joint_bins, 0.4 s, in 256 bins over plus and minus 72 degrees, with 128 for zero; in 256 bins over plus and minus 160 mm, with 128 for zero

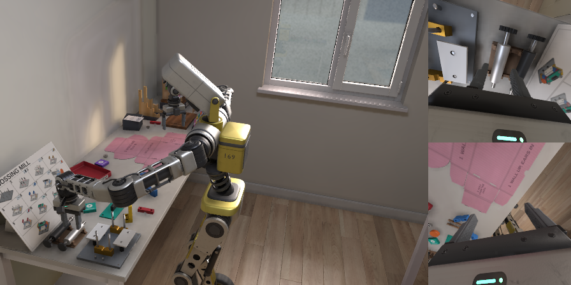R joints 71 86 -62 122 94 -99 81, 330 -370 231, -1 0 -100, -71 -70 1, 104. L joints 71 56 -83 76 82 -79 -69, 497 377 78, 0 0 -100, 100 1 0, 48. Torso joints 446. Base. Camera -282 1430 1072, 19 -88 -44, -97 -24 6

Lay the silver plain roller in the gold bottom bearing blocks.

128 128 128 128 128 128 128 240 124 126 128 124 127 133 126 110 128 128 128 128
